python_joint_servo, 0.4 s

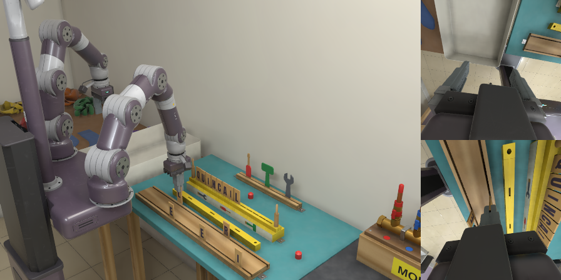R joints -23 36 23 101 0 20 -67, 408 -42 942, 0 0 -100, 100 0 0, 3. L joints 30 6 9 117 0 48 -30, 334 349 1149, 0 0 -100, 0 -100 0, 94. Torso joints 804. Base. Camera -475 -1314 1860, 58 70 -42, 77 -64 -2
right.servo_j([-0.398, 0.630, 0.398, 1.755, -0.002, 0.353, -1.175])
right.gripper.move(0.003)
left.servo_j([0.529, 0.099, 0.165, 2.039, 0.002, 0.839, -0.531])
left.gripper.move(0.094)
torso.move(0.804)
base.move(0.000, 0.000, 0.000)

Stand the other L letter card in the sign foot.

right.servo_j([-0.231, 0.505, 0.343, 1.791, 0.029, 0.482, -1.369])
right.gripper.move(0.000)
left.servo_j([0.527, 0.101, 0.165, 2.037, 0.002, 0.839, -0.529])
